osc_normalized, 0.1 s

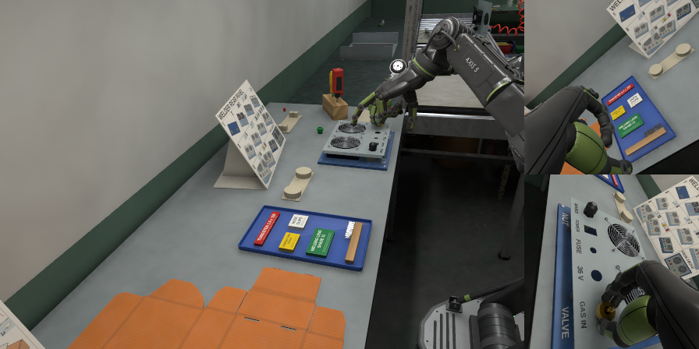R 495 -412 73, 4 6 -100, 50 86 7, 20, tips 15 27 124, 24 62 125, 7 62 125, -11 43 56, -22 42 51. L 403 265 329, -1 -1 -100, -100 1 1, 61, tips 14 -6 125, 19 -31 88, 4 -132 119, -9 -33 68, -19 -34 62. Base. Camera 338 1193 690, 35 -81 -47, -93 -36 -7

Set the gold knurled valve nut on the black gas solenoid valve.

[0.000, 0.000, 0.000, 0.000, 0.000, -0.021, 0.89, 0.000, 0.000, 0.000, 0.000, 0.000, 0.000, 0.000, 0.000, 0.000, 0.000, 0.000, 0.000, 0.000, 0.000, 0.000, 0.000, 0.000, 0.000, 0.000, 0.000, 0.000, -0.27, 0.000, 0.000, 0.000, 0.000, 0.000, 0.000, 0.000, 0.000, 0.000, 0.000, 0.000, 0.000, 0.000, 0.000, 0.000, 0.000, 0.000, 0.000]
